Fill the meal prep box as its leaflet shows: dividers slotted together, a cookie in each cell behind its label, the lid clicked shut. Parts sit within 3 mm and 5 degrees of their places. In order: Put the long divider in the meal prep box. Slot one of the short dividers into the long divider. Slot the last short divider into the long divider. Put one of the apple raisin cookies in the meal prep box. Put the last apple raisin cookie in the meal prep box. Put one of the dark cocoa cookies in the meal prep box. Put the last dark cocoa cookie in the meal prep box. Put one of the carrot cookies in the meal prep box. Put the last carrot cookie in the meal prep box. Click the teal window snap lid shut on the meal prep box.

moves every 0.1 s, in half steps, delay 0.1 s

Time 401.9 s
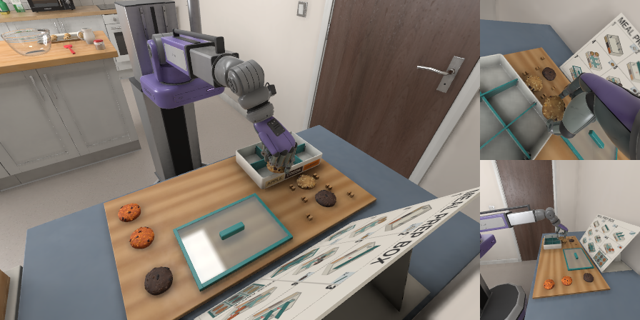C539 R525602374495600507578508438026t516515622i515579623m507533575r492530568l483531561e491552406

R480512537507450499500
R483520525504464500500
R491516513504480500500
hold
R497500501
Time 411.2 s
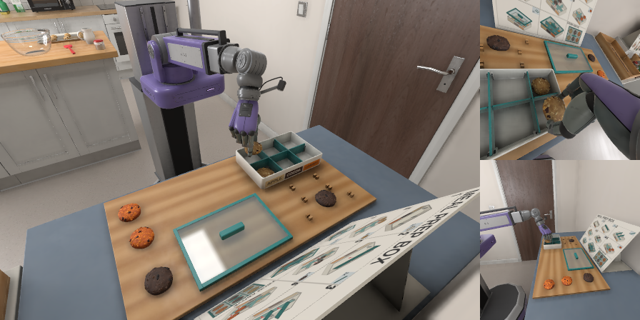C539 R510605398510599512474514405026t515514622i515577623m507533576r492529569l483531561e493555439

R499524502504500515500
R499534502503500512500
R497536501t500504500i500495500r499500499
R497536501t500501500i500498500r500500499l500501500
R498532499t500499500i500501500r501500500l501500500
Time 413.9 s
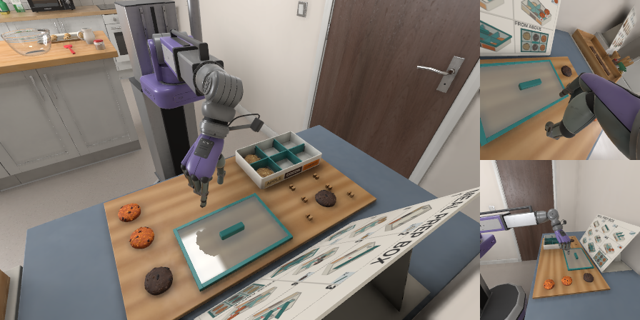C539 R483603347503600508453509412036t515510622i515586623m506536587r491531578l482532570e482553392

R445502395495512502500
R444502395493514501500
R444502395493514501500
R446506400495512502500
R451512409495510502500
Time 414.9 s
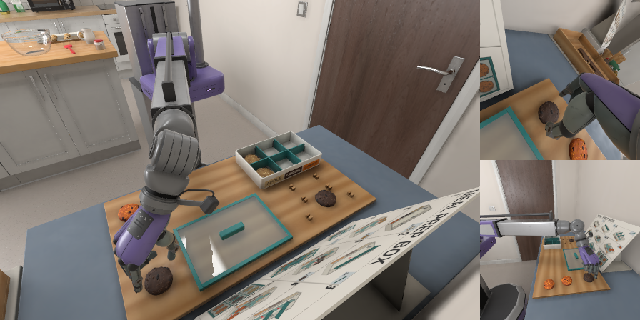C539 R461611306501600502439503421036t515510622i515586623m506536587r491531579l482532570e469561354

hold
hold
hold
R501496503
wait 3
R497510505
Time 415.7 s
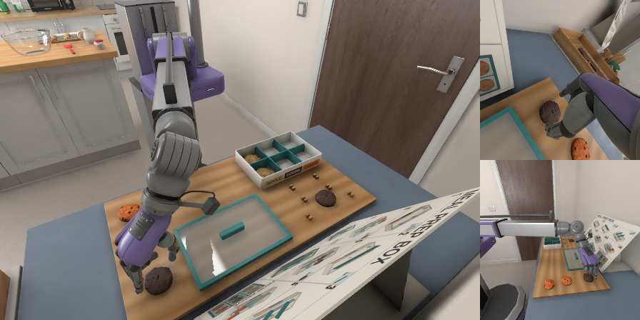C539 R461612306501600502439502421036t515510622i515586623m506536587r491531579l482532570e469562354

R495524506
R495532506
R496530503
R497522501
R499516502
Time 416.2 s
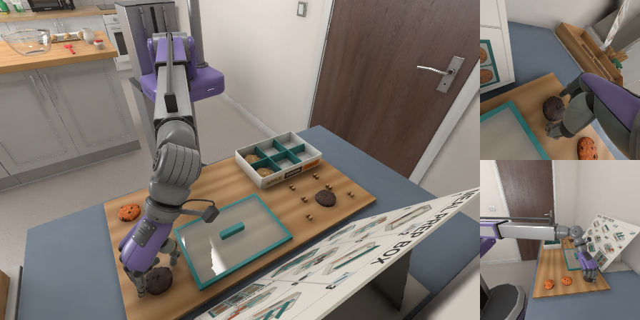C539 R461618307501600502439502421036t515510622i515586623m506536587r491531579l482532570e468567355

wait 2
R499502502i500498500
Rt500504500i500494500
Rt500507500i500491500
Rt500510500
Rt500503500i500496500
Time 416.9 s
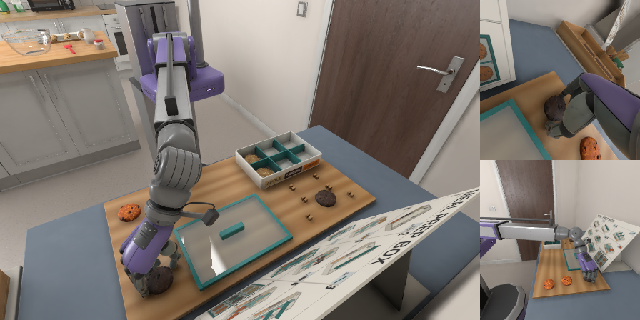C539 R461620307502600502439502421031t515512622i515580623m506537587r491531579l482532570e468569355

Rt500503499i500493500m501499497r500499497l500500499
Rt500503499m501498496r500499496l501499496
Rt500505499i500492500m501498496
R499500502t500506500m500498496r500499496l501499496
R499490502i500492500m500498496r500499496l501500496
R499478502m500498496r500499496l501500497
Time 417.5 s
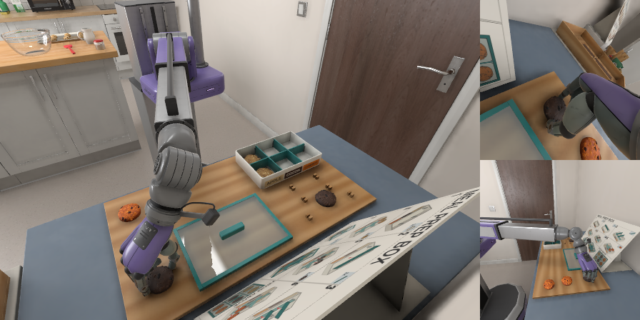C539 R461620306501600501439502421027t515514622i515578623m507534583r491530575l483531566e468569355

R498478504m500499496r500499496l501500497
Rr500499496
hold
Rt501505499i501496499m500501498r500500497l500500501
Rt501504499m500501500r500501499
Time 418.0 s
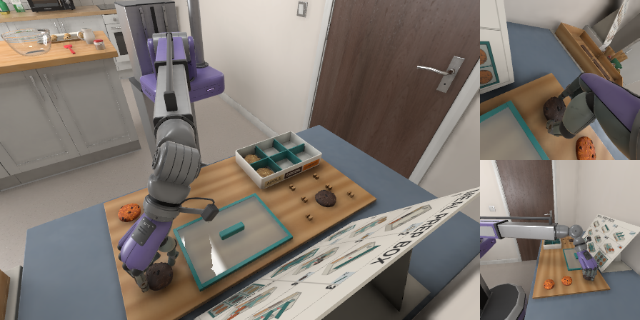C539 R461617307501600502439502421026t515513622i515576623m507533578r492529570l483531561e468566355

R500482500t500503500i500497500m500501501r500501500l500500503
R500454500t500505499i500494500
R508430511t500506499i501493500r500500499l501500501
R521422530501498498500t500509499i501491500m500500499r500500497l501500500
R540438551501494498500t500508499l501500499
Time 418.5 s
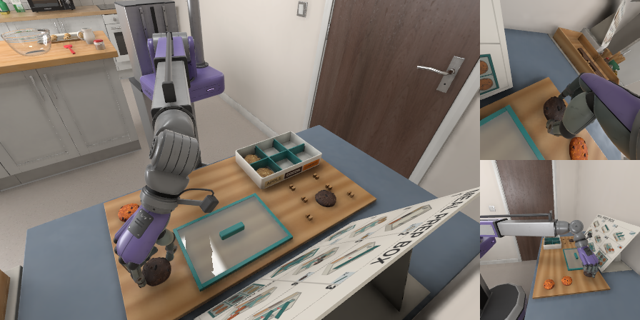C539 R461609307502600502439502421027t515514622i515577623m507534578r492530571l483531563e469560355

R557466570501490498500i500491499m500499498
R567490582501490498500t500506499i500492499
R572500584504490497500t500505499i500494499m500500501r500500499l500501501
R571500586504488497500t500506499r499500500l500501502
R571498583502488496500t500507499i501492500
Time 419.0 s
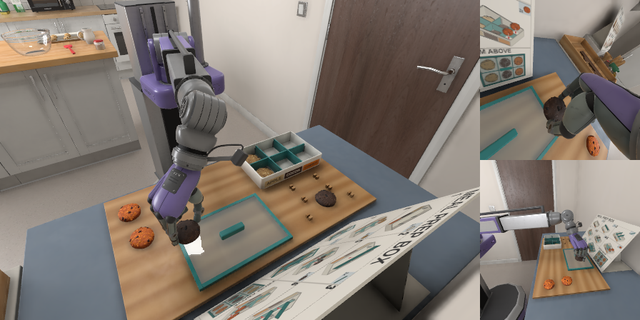C539 R476602324503600503445504417026t515514622i515576623m507533576r492530569l483531561e479553372

R571498586502488496500t500508499i501491500m500500499r500500499l501500501
R572498584502490496500r500500498l501500500
R571498586502490496500
R571498586502490496500
R571500583504490497500
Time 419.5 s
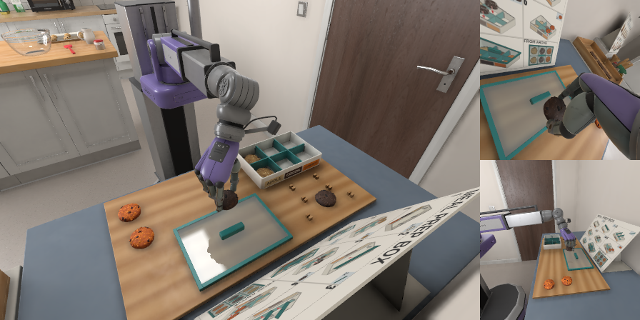C539 R495602345505600504453506412026t515514622i515577623m507533576r492530569l483531562e491553393

R571500583504488495500t501506499i501492499
R571498583503488495500i501493499
R570498585502490496500i500492499m500500501r500500499l501500501
R571498583502490496500t500507499
R571500583502488496500m499500500
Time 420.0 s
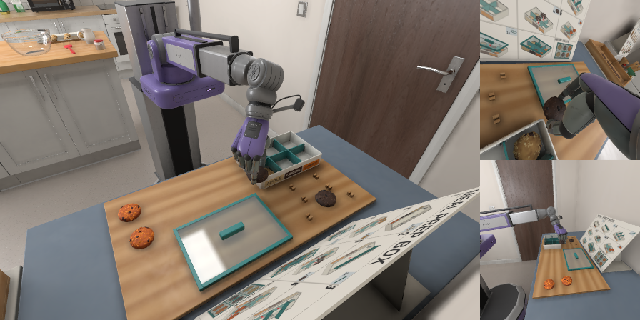C539 R514602367507600506462508408026t515514622i515577623m507533576r492530569l483531562e503553412

R571500583502488496500i501491500m500500499r500500498l501500500
R571500583504490497500
R561504572504492497500
R543516552502492496500
R523518531
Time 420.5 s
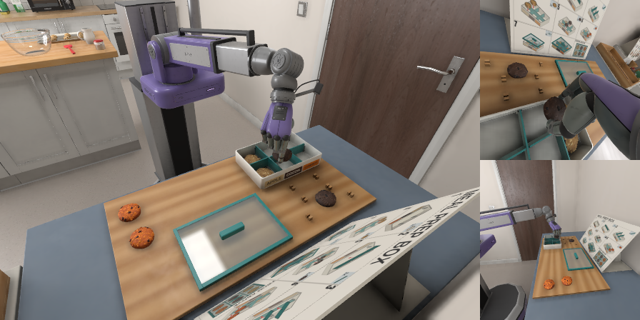C539 R532602388509599507471510405026t515514622i515576623m507533576r492530569l483531561e515553430

R509510513
hold
hold
hold
hold
hold
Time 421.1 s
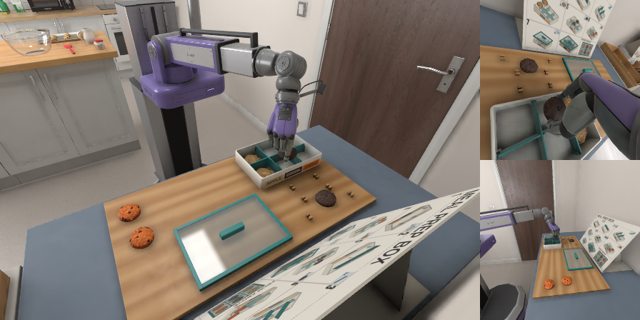C539 R536605392510599508473510404026t515514622i515576623m507533576r492530569l483531561e517555433

R496498498
R495498497
hold
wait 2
R498512499499500497500
R496524498498500495500
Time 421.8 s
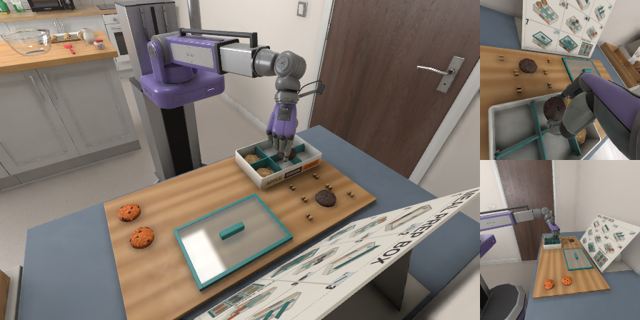C539 R535605391510599508473510404026t515514622i515576623m507533576r492530569l483531561e516555433

R496534498
R496536500t499505500i501493500
R497536501t500502500i500498500r500500499
R497532501t501500500i500501500r500500501l500500501
R497518501t501500500r499500500l499500500
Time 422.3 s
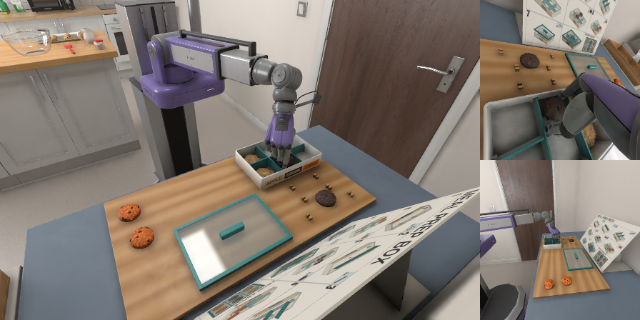C539 R535614391512599507473510404027t514513622i515576623m507533576r492530569l483531561e515563433

R497506501t500499500i500501500r500500499l500500499
Ri500501500r500500499l501500500
Rt500497500i500503500m500500501r501500500l501500501
Rt500496500i500506500m500501503r500500504l500500504
Rr499501507l500501506
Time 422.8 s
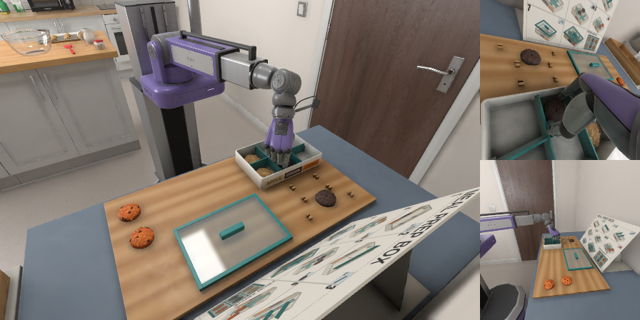C539 R535616391512599507473510404029t515512622i515579623m507533576r492530569l483531561e515565433

Ri500502500m500501503r499501507
Rm499501503r499501503l500502504
R498492499t500494500i500504500m499501503r500501503l500501502
R498466499t500493499m500501503l500501502
R502440496500496500500t500492499i500506499m500501503l500500502
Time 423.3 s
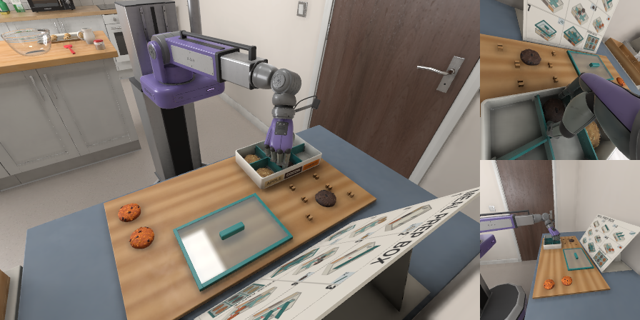C539 R535616391512599507473510404033t515510622i515582623m506535581r491531576l482532567e515564433

R518430477499488502500m500501503l500500503
R538440454496478505500t500499500m500501503
R556468432495468506500t500504501i500502500
R566490419495462506500t500505500i500499500m500501502
R569504414492460507500t500505500m500500502
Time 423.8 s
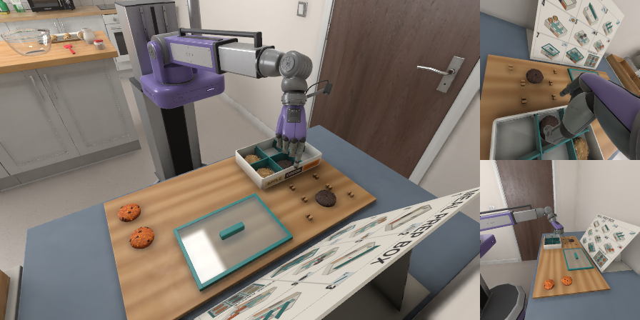C539 R542603383508599507487508401043t515504622i515587622m507536585r492532578l482532570e520554425

R568508415492460507500i500499500
R561516425493464505500t500502500
R548524439494470504500
R526536466
R508538488498494499500
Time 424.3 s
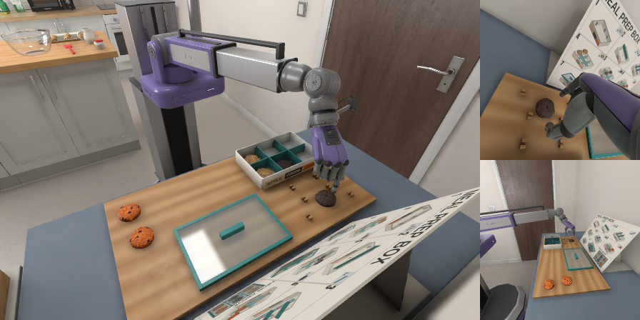C539 R558606363499600504519504402037t515509622i515586623m507536587r492532578l482532570e532557406

R498526499
hold
hold
R497500501
R495512502
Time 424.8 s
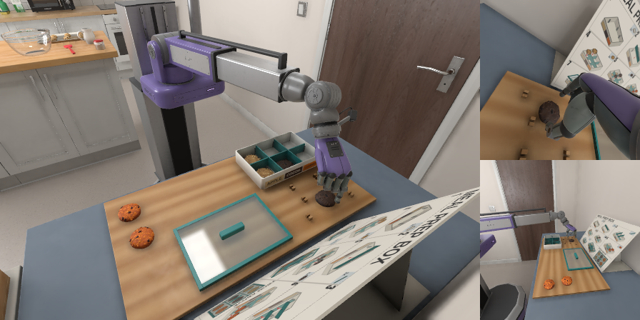C539 R559612361499600503521503402036t515510622i515586623m507536587r492532578l482532570e533562405

R492524503
R493530501
R496530500
R497524501
R497516501
